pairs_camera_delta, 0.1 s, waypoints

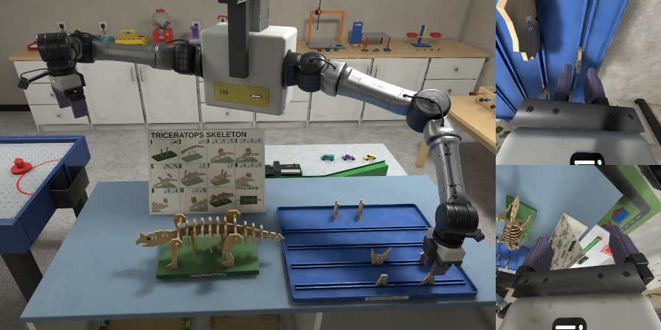R -516 -169 999, 0 85 53, -73 -37 58, 94. L 515 280 936, 0 84 54, 4 54 -84, 24. Base. Camera 813, 0 -84 -53

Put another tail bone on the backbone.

R: position x=+1 y=+0 z=+0 rotation rx=+0.3 ry=-0.2 rz=-0.2 | L: position x=+0 y=+15 z=+10 rotation rx=-0.1 ry=+0.5 rz=+0.4 | base forward=+0 left=+0 turn_left=+0.0
